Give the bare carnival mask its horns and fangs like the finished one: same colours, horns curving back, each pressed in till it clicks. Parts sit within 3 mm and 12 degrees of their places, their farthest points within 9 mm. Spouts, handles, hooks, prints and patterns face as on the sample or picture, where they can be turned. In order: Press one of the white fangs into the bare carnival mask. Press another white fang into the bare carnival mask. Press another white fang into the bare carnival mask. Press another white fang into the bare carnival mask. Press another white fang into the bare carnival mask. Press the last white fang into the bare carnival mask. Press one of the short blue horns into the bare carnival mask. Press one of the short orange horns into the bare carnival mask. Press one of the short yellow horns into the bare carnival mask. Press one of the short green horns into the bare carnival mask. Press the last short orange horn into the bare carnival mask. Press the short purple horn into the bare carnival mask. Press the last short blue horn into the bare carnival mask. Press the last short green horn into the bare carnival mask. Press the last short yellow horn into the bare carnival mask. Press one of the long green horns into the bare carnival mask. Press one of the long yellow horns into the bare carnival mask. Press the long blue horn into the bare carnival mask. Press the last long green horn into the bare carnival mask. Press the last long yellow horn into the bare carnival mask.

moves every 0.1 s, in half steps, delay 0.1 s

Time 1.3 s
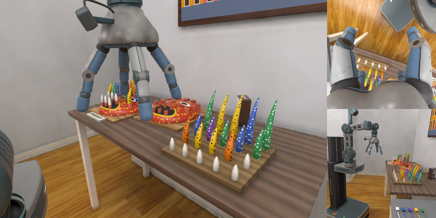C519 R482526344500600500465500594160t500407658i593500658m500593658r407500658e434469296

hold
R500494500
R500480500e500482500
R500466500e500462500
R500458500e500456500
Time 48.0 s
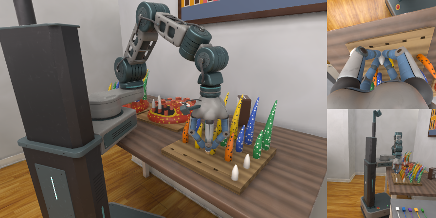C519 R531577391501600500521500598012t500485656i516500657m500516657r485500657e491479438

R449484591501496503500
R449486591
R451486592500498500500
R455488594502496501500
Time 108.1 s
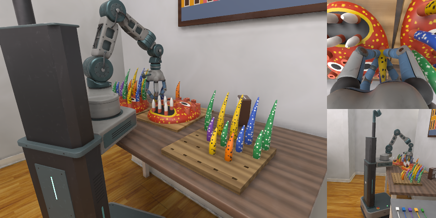C519 R486575532498600501492499600017t500484657i520500657m500520657r483500656e443466496

hold
R499510502497500501500
R499500502
R499498502
Rt500518491i475500486m500473485r523500487
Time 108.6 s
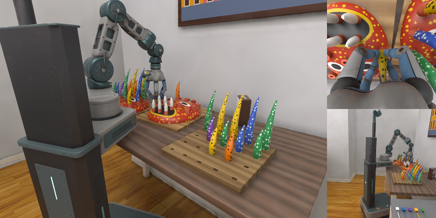C519 R486575532497600500492500600018t500483657i520500657m500520657r483500656e443466496

R500500500t500506497i491500496m500490496r508500496
Rt500499500i501500500m500501500r499500500
Rt500497500i503500500m500503500r497500500
R499496502t500495499i505500499m500505499r495500499
R501474503499500497500t500492499i506500499m500506499r493500500
R501448503501500494500t500493500i505500500m500504500r493500501
R501422503t500496501i501500501m500501500r496500501
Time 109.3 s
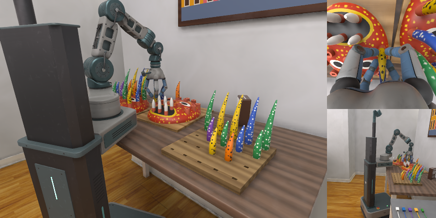C519 R487571532499600500492500600032t500476656i526500657m500526657r476500656e442465496

R504404502
R511408496
R514426485
R527458460499502502500
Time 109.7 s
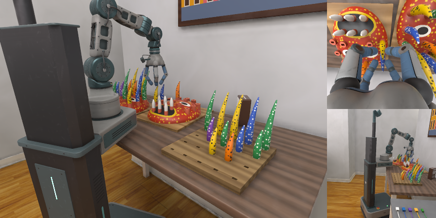C519 R488552532500600501492499600034t500473657i527500658m500527657r474500657e435462490

R542488434
R552508414500502500500
R556514407498502499500
R555516405498502499500
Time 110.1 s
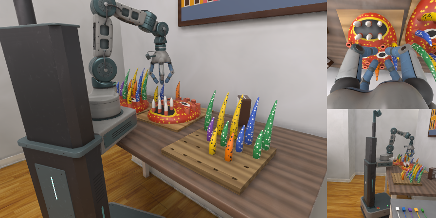C519 R497550517500600501493499600034t500473657i526500658m500526657r474500657e436461486

R557516406500502500500
R556516403500504500500
R556516403
R557516406498502499500
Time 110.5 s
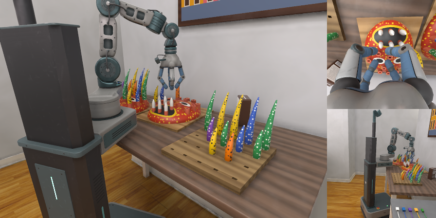C519 R509553496500600501495499600034t500473657i526500658m500526657r474500657e442461484

R557514406498502499500
R557516406498504499500
R555516405
R555516405498502499500e565516477
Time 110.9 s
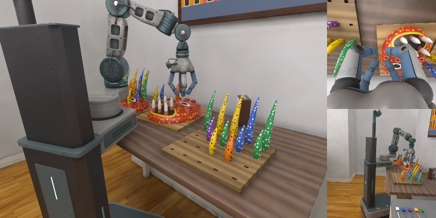C519 R522557475500600501497499600034t500473657i526500658m500526657r474500657e455462481

R557514406498504499500
R554514406
R557516406500502500500
R557516406500502500500
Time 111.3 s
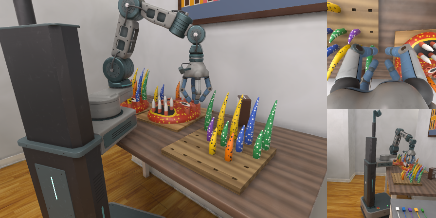C519 R534560454500600500499500600034t500473657i526500658m500526657r474500657e469465475

R557516406
R555516405498502499500
R557516406498504499500
R552518410
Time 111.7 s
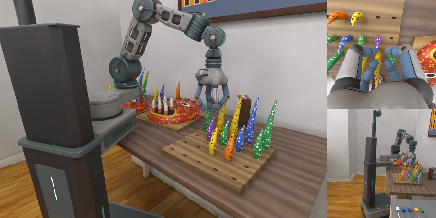C519 R546563434499600500500500600034t500473657i526500658m500526657r474500657e485469464

R544524422
R528542449
R513558475
R502566492
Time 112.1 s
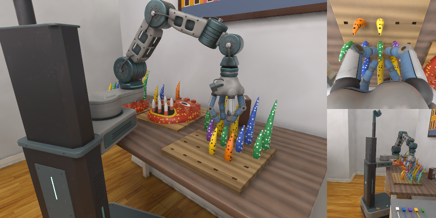C519 R555571419499600500501500600034t500473657i526500658m500526657r474500657e498475453

R499564497
R498554499
R496542498
R498530499
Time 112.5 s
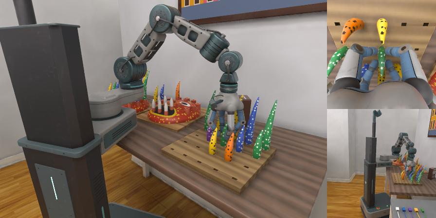C519 R555584419499600500501500600034t500473657i526500658m500526657r474500657e502480450

R498518499
R499508502
R500502500
R500500500
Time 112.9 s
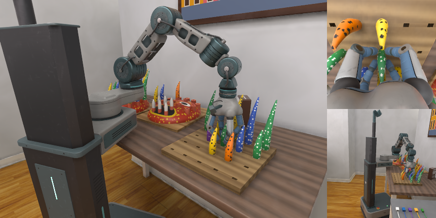C519 R554587419500600500501500600034t500473657i526500658m500526657r474500657e503482449

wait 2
R498500499501502498500
Rt500505500i495500500m500496501r504500501
hold
Rt500505500i494500500m500495500r504500500
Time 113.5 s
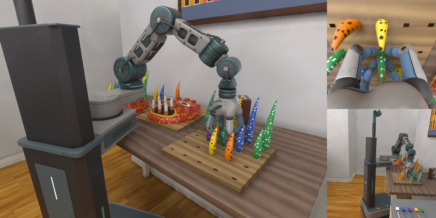C519 R554587418500600500502500600033t500474657i526500658m500526657r474500657e503481449

Rt500505500i494500500m500494500r506500500
Rt500505500i494500500m500494500r506500500
Rt500501500i499500500m500497500r502500500
Rt500508495i487500493m500487493r512500493
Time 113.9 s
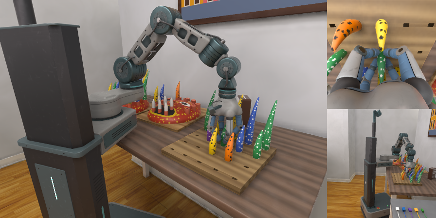C519 R554587418500600500502500600022t500480658i520500658m500521658r479500658e503481449

Rt500516491i474500485m500475485r524500485
R500496500t500522487i466500477m500467477r533500478
R500476500m500468478r532500479e489498508
R500452500
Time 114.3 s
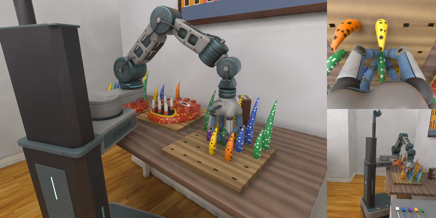C519 R554587418500600500502500600018t500481656i518500657m500519657r481500657e503481449

R497424505i468500479m500469479
R496408512
R494404529500498500500
R492410547
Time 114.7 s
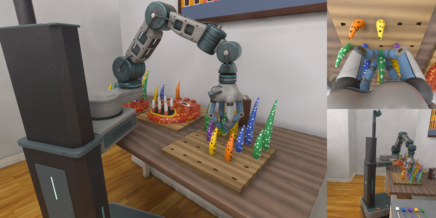C519 R554572420501600500502500600018t500482656i518500657m500519657r481500657e497476453

R486436571
R480464588501498503500
R471484597
R463496600500498500500
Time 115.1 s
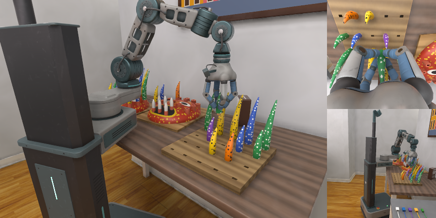C519 R551558434501600500501500600018t500482656i518500657m500519657r481500657e488470462

R456500599500498500500
R451500596500496500500
R450500594
R446498594502498501500
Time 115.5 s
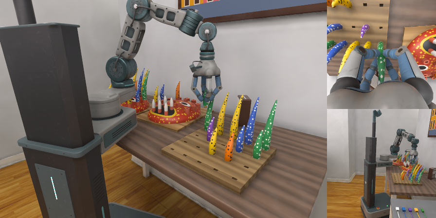C519 R542557455501600500499500600018t500482656i518500657m500519657r481500657e476466473

R444498593502496501500
R445500591
R443500590
R440498591501498503500
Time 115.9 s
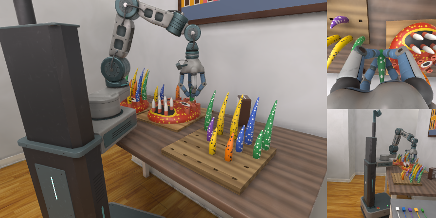C519 R530557475501600500497500600018t500482656i518500657m500519657r481500657e463463480

R440498591501496503500
R441500589
R441500589500498500500
R440500588
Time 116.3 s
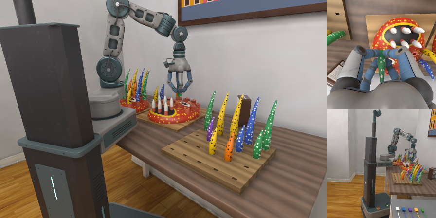C519 R517557495500600500495500600018t500482656i518500657m500519657r481500657e451462485

R442502587502498501500
R444506584
R451510574504498502500
R461514559t500519489
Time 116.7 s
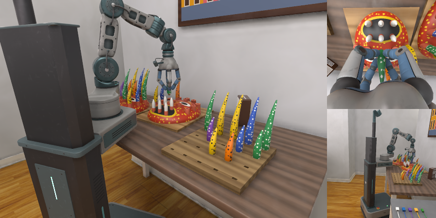C519 R504558514500600500494500600018t500482656i518500657m500519657r481500657e444462488

R475516537504500502500
R487516520
R495510509
hold
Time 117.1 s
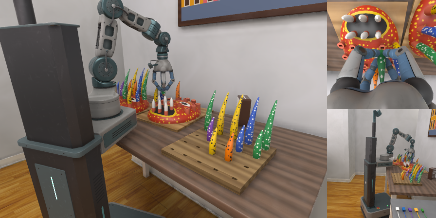C519 R497561523499600502494498600018t500482656i518500657m500519657r481500657e443462490

hold
hold
hold
hold
R498508499502500496500e491506500
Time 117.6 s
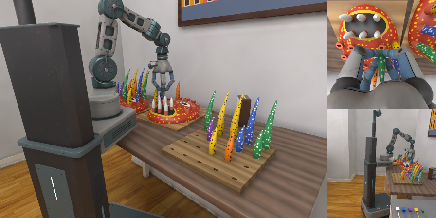C519 R497561523499600502494498600018t500482656i518500657m500519657r481500657e443462490

R498516499503502495500
R496520498503504495500
R500520500
R500518500
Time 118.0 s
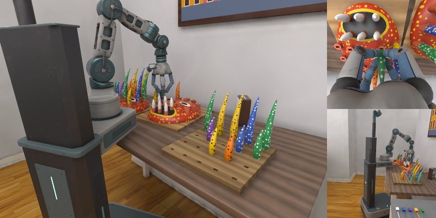C519 R497565523502600504495496600018t500482656i518500657m500519657r481500657e441463490

R498514499
R500512500
R500512500
R500514500i468500478m500468478
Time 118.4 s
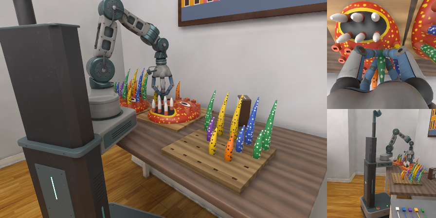C519 R497568523502600504495496600018t500482656i518500657m500519657r481500657e443464491

R500514500
R500514500
R500516500
R500518500
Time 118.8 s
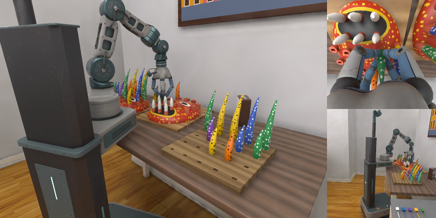C519 R497570523503600504495496600018t500482656i518500657m500519657r481500657e444464492

R500522500500500500500
Rt500520488i469500479m500469479
hold
hold
R500508500
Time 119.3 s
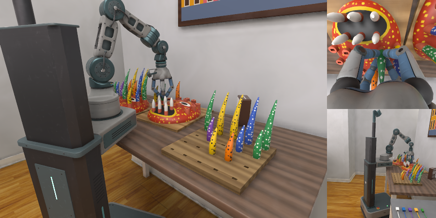C519 R497571523503600504495496600018t500482655i518500656m500519657r481500657e444464492

R500498500
R500498500
Rt500515493i475500486m500475486r524500486
Rt500505498i491500496m500491496r509500496
R501500498t500499500i501500500m500501500r499500500
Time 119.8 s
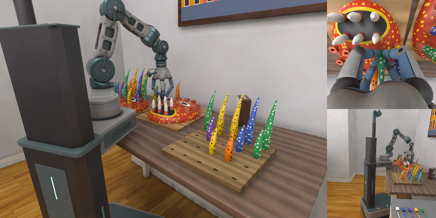C519 R497570524503600504495496600019t500481656i519500657m500519657r480500657e444464492

R501500498t500497500i503500500m500503500r497500500
R500494500t500496499i504500499m500504499r496500499
R502476501496500503500m500502499
R503452504493500505500t500499500
R503430504t500498501i503500500m500502500r498500500
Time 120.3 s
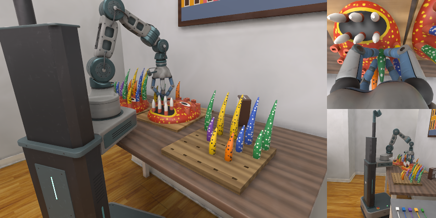C519 R497568523502600503495497600027t500477655i522500656m500523657r477500656e443464491

R504418502t500498502i503500501m500503501r498500501
R507430486t500497501r498500501
R516454468t500498501i502500501
R527482442499502502500
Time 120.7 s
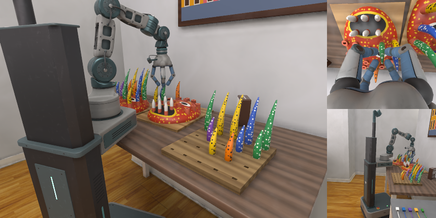C519 R498552523501600501495499600031t500475657i525500657m500526657r475500657e439462488

R534500419
R539510405t500499500
R541512402
R541514402498502499500
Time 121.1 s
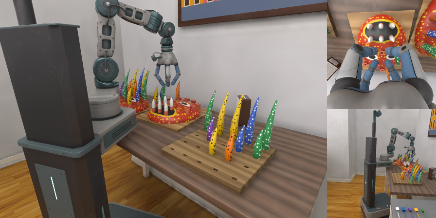C519 R505551507500600501496499600033t500474657i526500657m500526657r474500657e440461485

R541514402
R542512400
R542512400
R541514402498502499500
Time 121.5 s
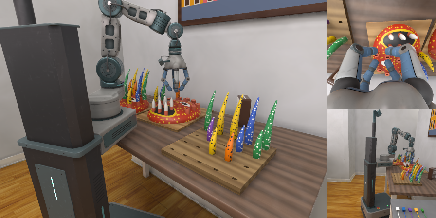C519 R514554485500600501497499600034t500473657i526500657m500526657r474500657e447461483

R540514404
R541512402500502500500
R541512402
R541512402498502499500
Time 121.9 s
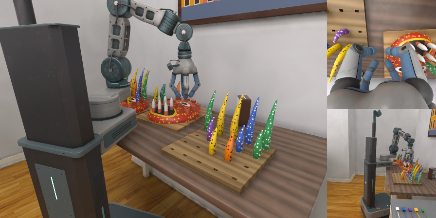C519 R523557464500600501498499600034t500473657i526500657m500526657r474500657e459462478

R541512402498502499500
R541512402498502499500e561522455
R541512402
R538512403498502499500
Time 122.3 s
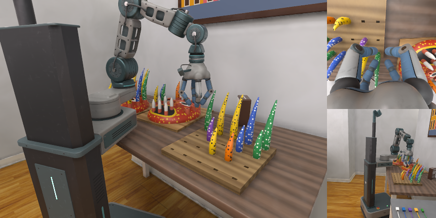C519 R532559442500600501499499600034t500473657i526500657m500526657r474500657e472465470

R541514402
R543514403500502500500
R541512402
R541512402498502499500
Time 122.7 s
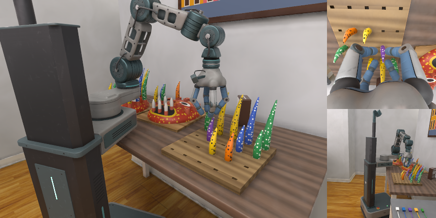C519 R541562421500600501500499600034t500473657i526500657m500526657r474500657e486470458

R540514404
R535518413
R530526428
R518544455
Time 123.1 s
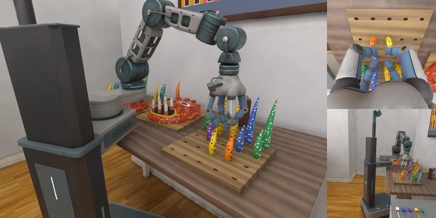C519 R549565400499600500501500600034t500473657i526500657m500526657r474500657e497476444

R505560480
R498564495
R496560498
R498550499
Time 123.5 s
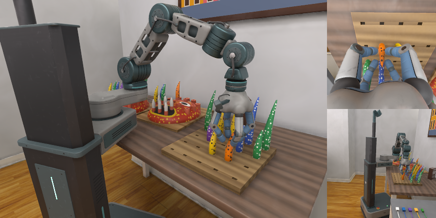C519 R552577394500600500501500600034t500473657i526500657m500526657r474500657e503482437

R497540501
R497526501
R498518499
hold
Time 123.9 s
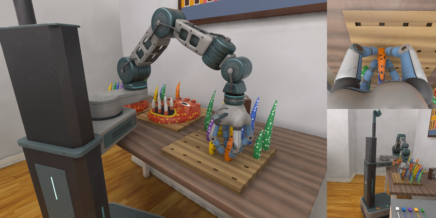C519 R551586394500600500501500600034t500473657i526500657m500526657r474500657e505485435

R500502500
hold
hold
R498500499500502500500
Rt500504500i496500500m500495500r504500500
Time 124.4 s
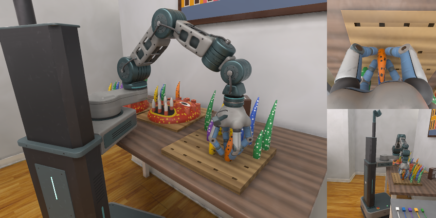C519 R551587394500600500501500600034t500473657i526500657m500526657r474500657e505485435

hold
Rt500504500i496500500m500495500r504500500
Rt500504500i496500500m500495500r504500500
Rt500504500i496500500m500495500r504500500
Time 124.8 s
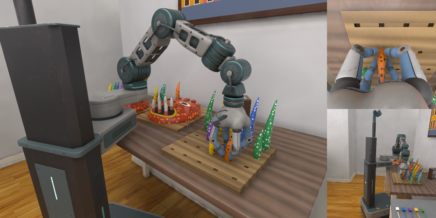C519 R551587394500600500502500600025t500477657i522500657m500521657r478500657e505485435

Rt500504500i496500500m500495500r504500500
Rt500501500i499500500m500498499r501500500
Rt500508496i487500494m500486493r513500494
Rt500517490i475500485m500474484r525500485
Rt500522487i467500479m500467478r532500479
R500496500i468500479
